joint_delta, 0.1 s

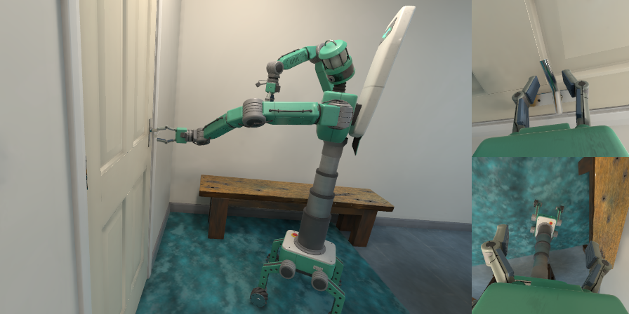R joints 154 -6 46 95 -16 -63 53, 401 20 1202, 0 0 -100, 0 -100 0, 116. L joints 88 26 52 55 5 62 36, 820 464 1020, 83 56 -3, 3 1 100, 42. Torso joints 382. Base. Camera 54 1484 1310, 31 -91 -28, -92 -36 13

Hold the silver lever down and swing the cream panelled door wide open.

L497497500487500491501490 B500500500
